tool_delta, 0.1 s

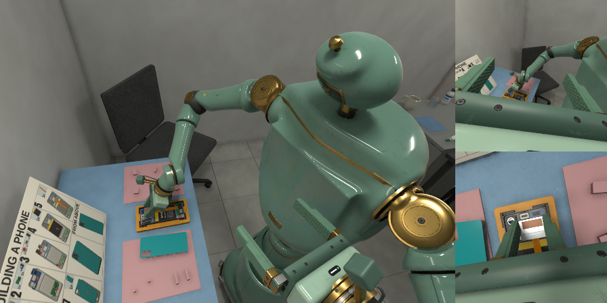R -226 860 539, -49 86 -13, -26 0 96, 36. L 104 351 212, -53 10 84, 85 10 52, 110. Base. Camera 898, 6 70 71, 100 -9 0

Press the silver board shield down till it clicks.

R501500502500500500475 L500500500
